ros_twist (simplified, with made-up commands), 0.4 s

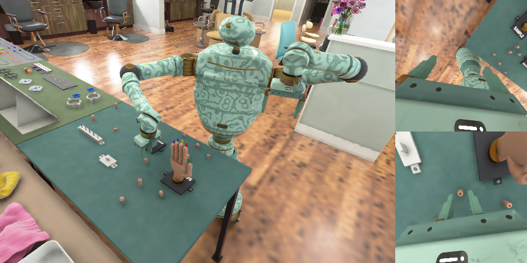R 488 -301 65, -9 -19 -98, -92 38 1, 32. L 391 222 343, 0 1 -100, 0 -100 -1, 110. Base. Camera 1187 72 749, -80 -16 -58, -25 97 7

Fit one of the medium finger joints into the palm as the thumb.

right_twist: {linear: {x: 0.006, y: -0.003, z: -0.007}, angular: {x: 0.00, y: 0.00, z: 0.00}}
right_gripper: {position: 0.032}
left_twist: {linear: {x: 0.000, y: 0.000, z: 0.000}, angular: {x: 0.00, y: 0.00, z: 0.00}}
left_gripper: {position: 0.110}
cmd_vel: {linear: {x: 0.000, y: 0.000}, angular: {z: 0.000}}
